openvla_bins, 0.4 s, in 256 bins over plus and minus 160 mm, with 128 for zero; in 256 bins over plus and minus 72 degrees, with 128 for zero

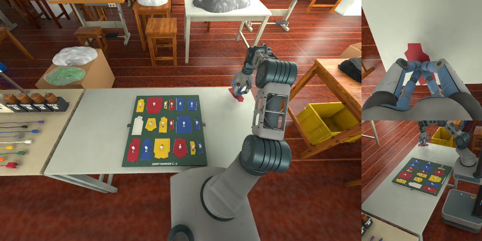R 371 -184 915, 1 55 83, -69 -60 41, 5, tips 0 -12 157, 11 0 157, 0 12 158, -14 0 157. Base. Head -4 56. Camera 720, 0 -56 -83

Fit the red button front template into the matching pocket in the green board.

45 150 110 128 101 88 0 128 133 125 121 128 122 127 121 122 135 128 122 128 128 128 128 128
